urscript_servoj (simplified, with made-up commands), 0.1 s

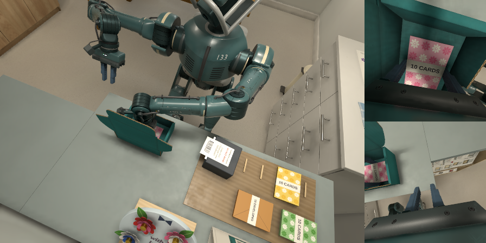R joints 117 87 -84 134 96 -96 46, 350 -335 124, 41 0 -91, 0 -100 1, 26. L joints 105 -10 -102 64 109 -84 -19, 459 -120 16, 0 -1 -100, -100 1 0, 87. Torso joints 260. Base. Camera 741 75 741, -47 -9 -88, -37 93 10
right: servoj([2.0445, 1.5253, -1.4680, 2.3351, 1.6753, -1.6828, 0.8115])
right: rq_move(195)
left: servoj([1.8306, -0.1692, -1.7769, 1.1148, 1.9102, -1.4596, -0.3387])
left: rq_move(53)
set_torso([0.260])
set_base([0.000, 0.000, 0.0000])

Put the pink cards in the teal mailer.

left: rq_move(18)
